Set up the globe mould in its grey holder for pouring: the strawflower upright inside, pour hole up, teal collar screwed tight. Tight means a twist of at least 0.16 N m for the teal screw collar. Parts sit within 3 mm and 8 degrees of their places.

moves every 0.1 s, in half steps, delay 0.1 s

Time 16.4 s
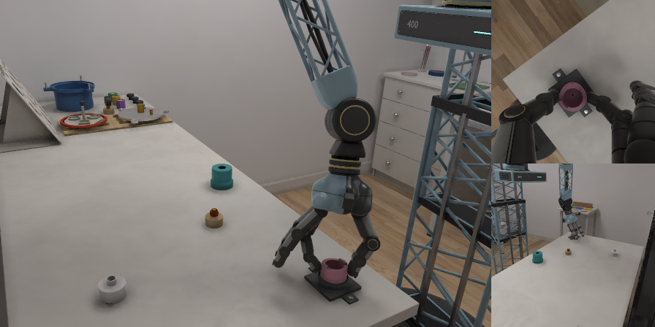C522 R548625422495595470401500516045t500464676i530606670m500533678r470606670e513455479

hold
hold
Rt500500501i500502499m500496499r500502499
Rt500489504i500507496m500510503r500507496
Rt500465506i500512492m500534505r500512492
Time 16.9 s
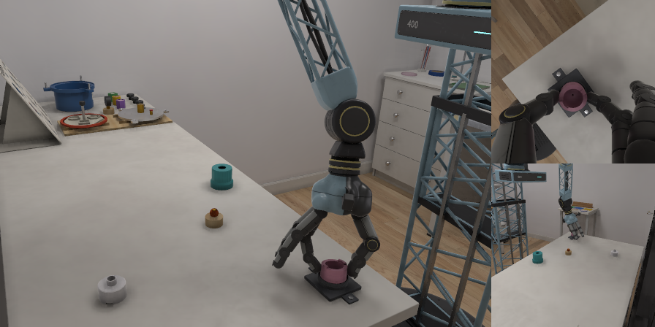C522 R548625422495595470401500516046t500463676i530608669m500533678r470608669e513455480

Rt500450501i500514489m500546502r500514489
Rt500458497i500511491m500543496r500511491
Rt500475495m500527495
Rt500488496
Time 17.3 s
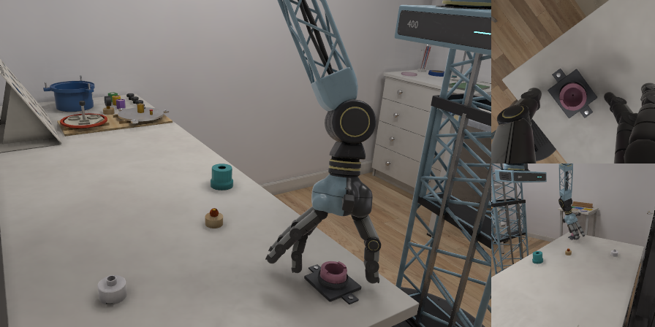C522 R548625422495595470401500516142t500417679i530623658m500582680r470623658e513456479

Rt500493498
Rt500494498
R500496500t500501499m500496500
R500486500t500507500m500493500
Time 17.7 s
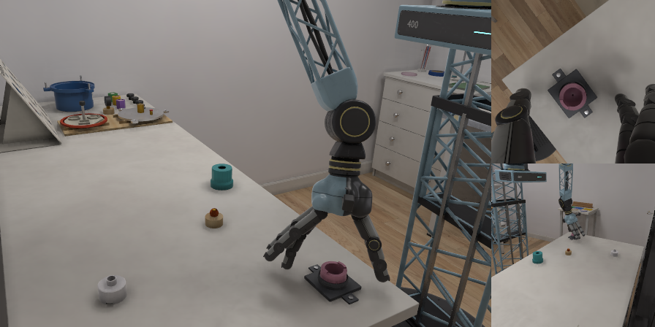C522 R548625422495595470401500516152t500407676i530624657m500591678r470624657e513455479

R498476503502498501500t500510499m500491499
R493466508502496501500t500510499m500491499
R484462516503490504500t500509499m500490499
R471460527504482505500t500508500m500490500
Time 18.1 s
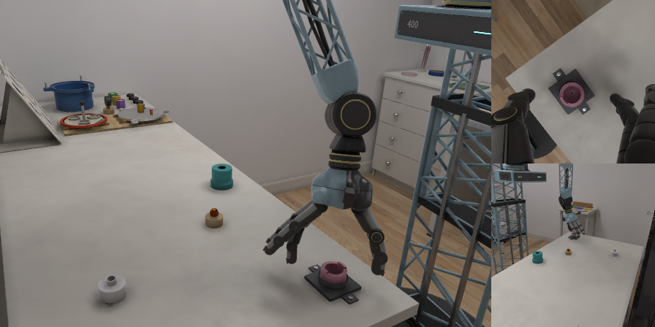C522 R547620423495595470401499515135t500420676i530624657m500578678r470624657e515447479

R456464537505474507500t500506500m500490500
R446470548507468508500t500506500m500490500
R440476554509466509500t500507499m500489500
R437480554510464510500t500507499m500489500
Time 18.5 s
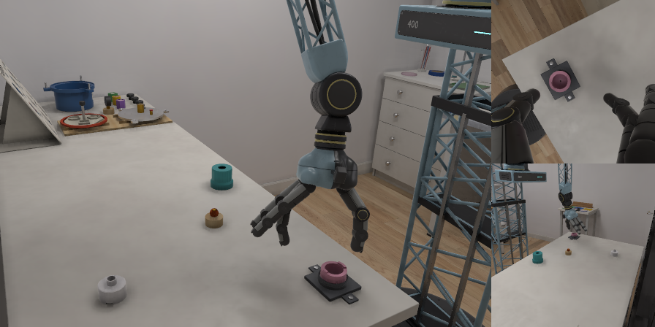C522 R540613429495596472400494498117t500426676i530624657m500567678r470624657e518438481

R437486554511464509500t500508499m500489500
R436490556511464509500t500508500m500489500
R435492558513464510500t500509500m500489498
R435494558513464510500t500509500m500488492
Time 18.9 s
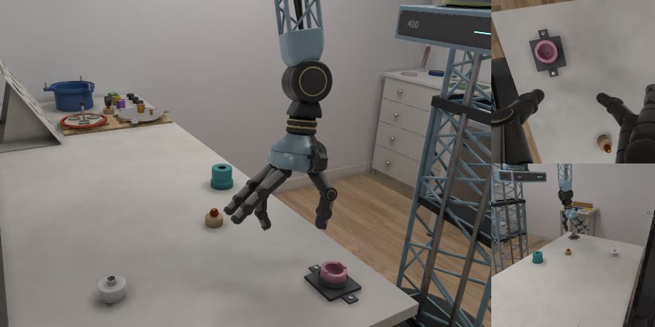C522 R527610441495597477405488472094t500435676i530624657m500553678r470624657e522430482

R437498554514464508500t500509500m500489488
R436502556517464507500t500509500m500490485
R436502556517464507500t500509499m500491490
R437504554517466507500t500510494m500490495
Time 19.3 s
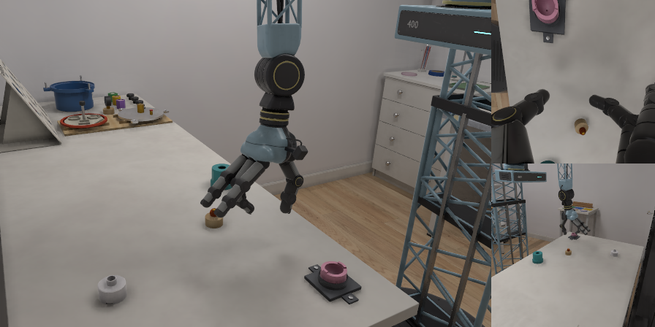C522 R513610453494599485416487447068t500445676i530624657m500537665r470624657e523426481

R437508554517466507500t500511489m500490498
R437512554518466508500t500511485m500489499
R439516551519466506500t500510488m500489500
R444518547518470505500t500509492m500495500
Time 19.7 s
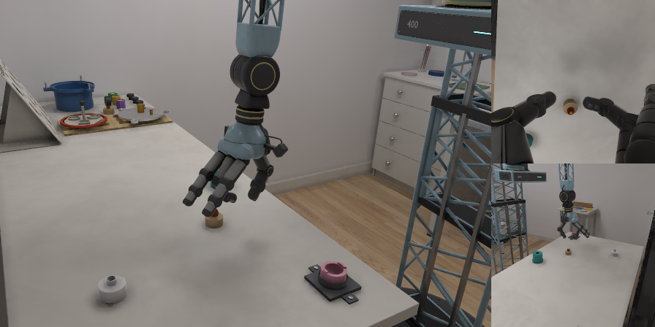C522 R500611464492600494433490426042t500460665i530624657m500525660r470624657e524428477

R454522541516474504500t500508497m500495500
R462524536513478505500t500506500
R469524526511484504500t500505501
R479526518508490502500t500506501
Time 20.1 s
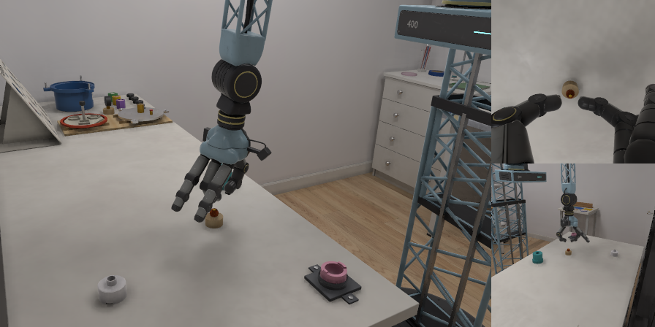C522 R490616473489599503449497414024t500470657i530624657m500518660r470624657e523433473

R486524513505494503500t500506500
R493518508t500506500
R499510502502498501500t500505499
R500504500t500505499
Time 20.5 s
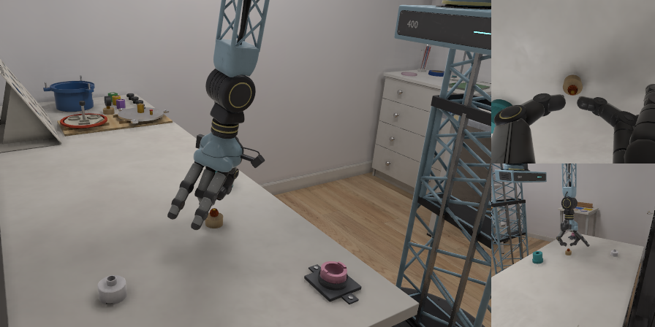C522 R486621476488599506454500411017t500477658i530624657m500517660r470624657e521439470

Rt500502498i500499501m500496498r500499501
Rt500501500i500501500m500500501r500501500
Rm500499500
R501506498t500501501m500502501
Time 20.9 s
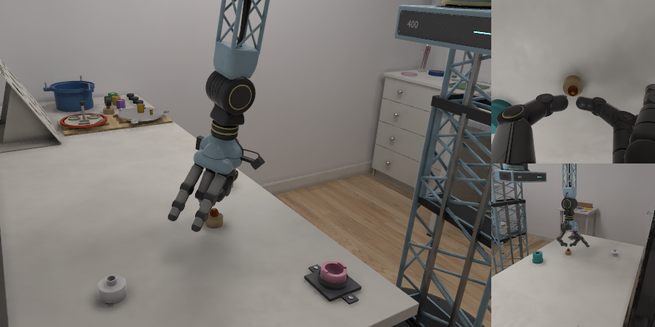C522 R486621476488599507455500411012t500480657i530625657m500515660r470625657e521439469

R501516498
R501524498
R498524499t500501500
R498518499
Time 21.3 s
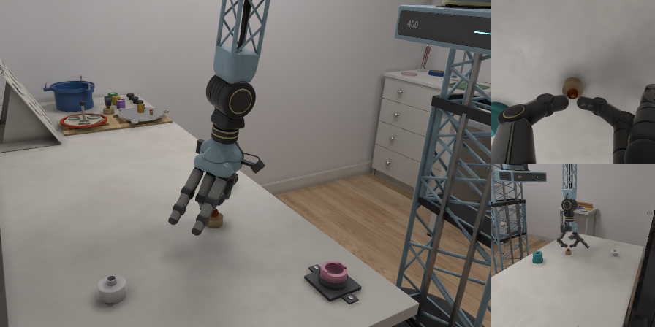C522 R486624475488599507455500411013t500480658i530624658m500517660r470624658e521442468

R500512500
R502508501
R500504500
R500502500
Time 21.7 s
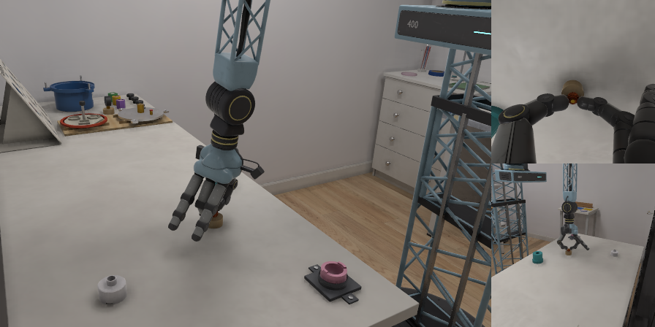C522 R486627475488599507455500411013t500481658i530624658m500517660r470624658e520445468

hold
hold
Rm500499500
Rt500501499i500499500m500498499r500499500
Ri500498502r500498502
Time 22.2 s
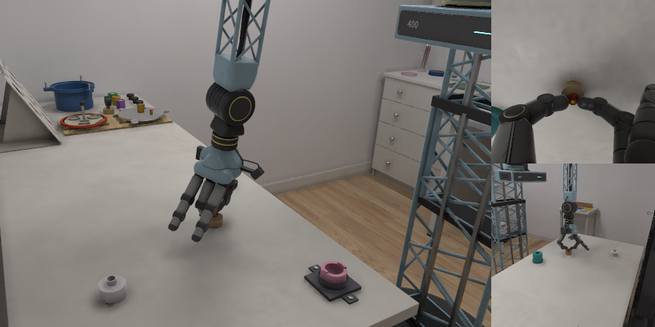C522 R486627475488599507455500411013t500481658i530624658m500517660r470624658e520445468

Ri500498502r500498502
hold
R500494500
R500482500i500499501r500499500
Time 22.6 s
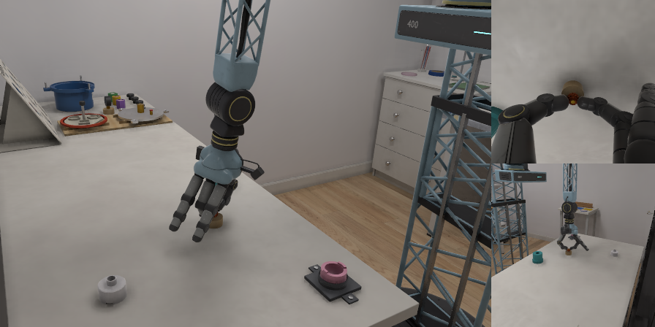C522 R486627475488599507455500411013t500481658i530620661m500517660r470620661e520445468

R504468497
R511458492500496500500r500499501
R523456479500492500500r500497503
R541460463500486500500t500501500r500496503
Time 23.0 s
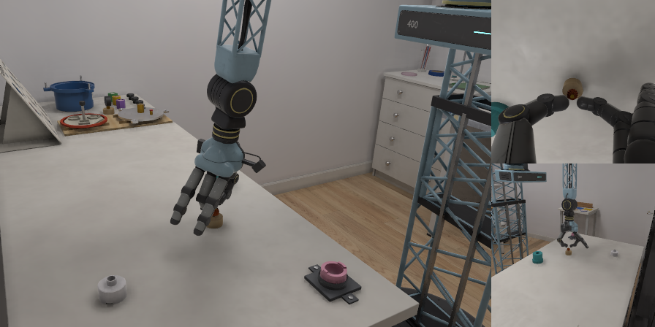C522 R487621475487599506456500410011t500481657i530620661m500516659r470620661e522439468

R499502502500500500500t500501501i500505495m500499501r500505495
Rt500504501m500496501r500508493
Rt500504500
Rt500505500m500495500
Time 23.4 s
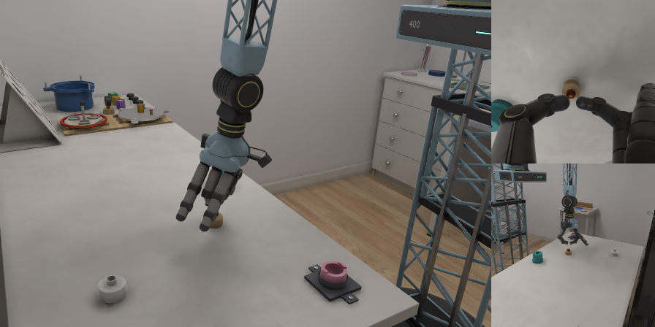C522 R489620474487599506457500410008t500483658i530620661m500514660r470618663e523437467

Rt500504500m500495500
Rt500499500i500503497m500502500r500503497
Rt500494500m500507500
Ri500503497
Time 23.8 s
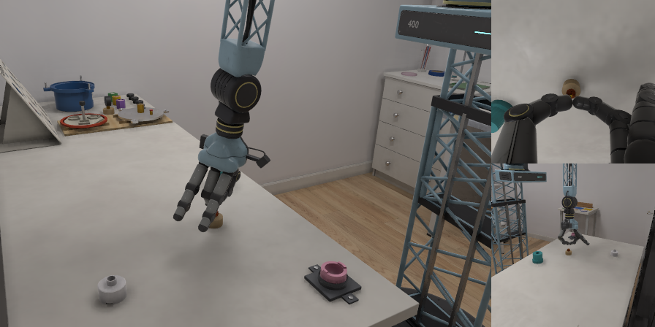C522 R488619474487599506457500410000t500487658i530620662m500510660r470623659e523437467

R501498498t500496500i500506495r500503497
hold
Ri500505496
Ri500503497
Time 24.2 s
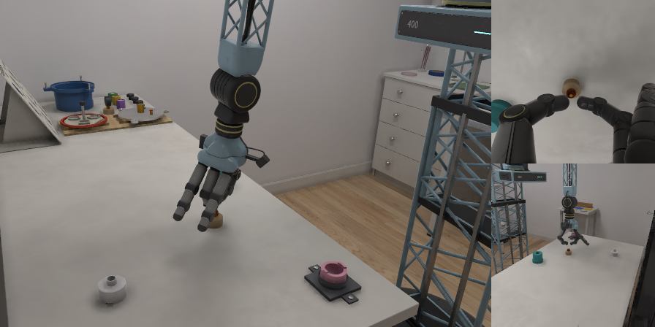C522 R488619474487599506457500410012t500481658i530622660m500517660r470622659e523437467

hold
hold
R493504505
R489510508
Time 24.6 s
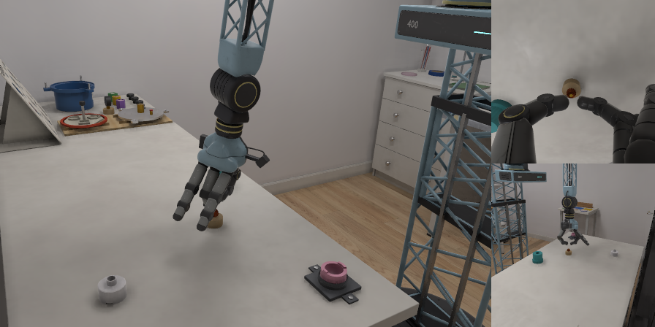C522 R488619474487599506457500410012t500481658i530625657m500517660r470622659e523437467

R489518508
R493522505
R496524503
R499524502
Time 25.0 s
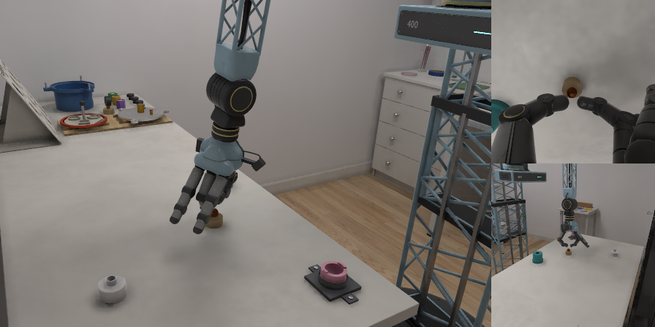C522 R486623475487599506457500410012t500481658i530625657m500517660r470622659e521442469

R499518502
R500512500
R500508500
R500506500
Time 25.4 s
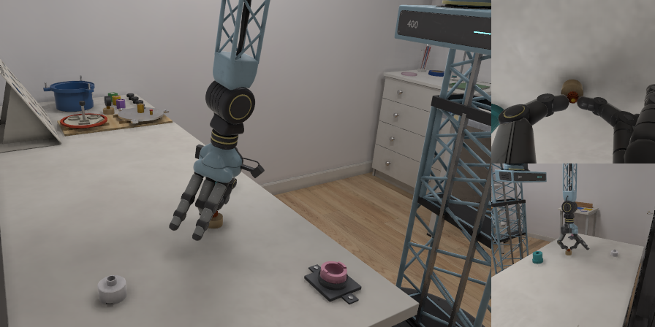C522 R486626475487599506457500410012t500481658i530625657m500517660r470622659e520444468

hold
R500502500
hold
hold
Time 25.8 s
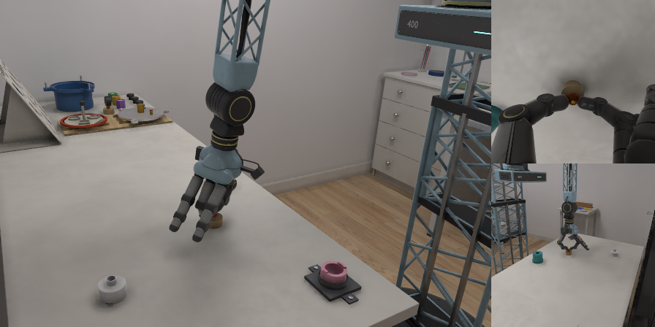C522 R486627475487599506457500410013t500481658i530625657m500517660r470622659e520445468

Rt500501500m500499500
Rm500498499r500502498
Rt500502499i500496503r500500499
Ri500494505r500499500
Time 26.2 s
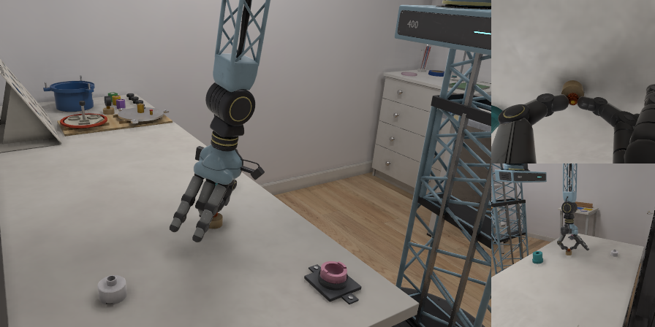C522 R486627475487599506457500410013t500480658i530624658m500517660r470621661e520445468

Ri500494505
R500498500i500495504r500502498
R500488500
R501476498
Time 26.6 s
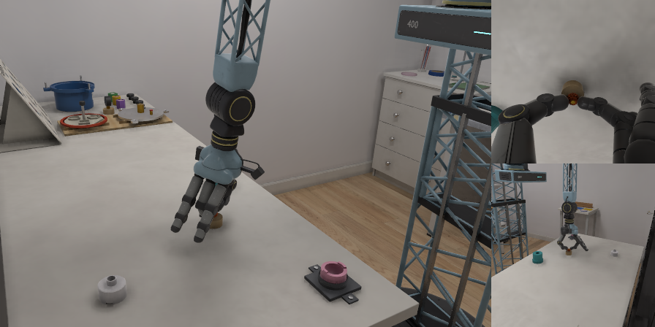C522 R486627475487599506457500410013t500481658i530618663m500517660r470616665e520445468

R507462495500498500500
R517456486500494500500i500499501r500504497
R533456470500488500500
R552464456500484500500i500499501
